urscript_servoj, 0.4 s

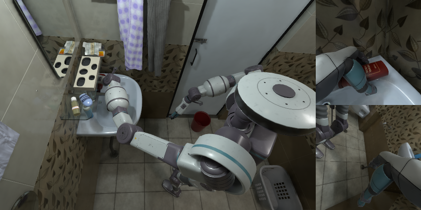R joints 15 70 -50 124 52 -36 -48, 376 -265 767, 33 -15 -93, 2 99 -15, 119, tips 21 -14 152, 30 130 154, 6 130 155. L joints 67 8 -58 51 8 -54 91, 984 8 906, 34 -28 -90, -82 -56 -14, 89, tips 21 -4 153, 30 -113 154, 5 -113 155. Torso joints 556. Base. Camera 162 502 2008, 26 -48 -84, -78 -61 11
servoj([0.2549, 1.2152, -0.8695, 2.1602, 0.9084, -0.6303, -0.8439]) # right
rq_move(0) # right
set_thumb([0.021, -0.014, 0.152]) # right
set_index([0.030, 0.130, 0.154]) # right
set_middle([0.006, 0.130, 0.155]) # right
servoj([1.1631, 0.1413, -1.0140, 0.8941, 0.1330, -0.9338, 1.5864]) # left
rq_move(65) # left
set_thumb([0.021, -0.004, 0.153]) # left
set_index([0.030, -0.113, 0.154]) # left
set_middle([0.005, -0.113, 0.155]) # left
set_torso([0.556])
set_base([0.000, 0.000, 0.0000])

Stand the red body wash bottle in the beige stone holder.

servoj([1.1634, 0.1433, -1.0129, 0.8968, 0.1336, -0.9354, 1.5856]) # left
rq_move(61) # left
set_thumb([0.022, -0.002, 0.153]) # left
set_index([0.030, -0.114, 0.154]) # left
set_middle([0.006, -0.113, 0.155]) # left
set_base([0.000, 0.000, -0.0001])
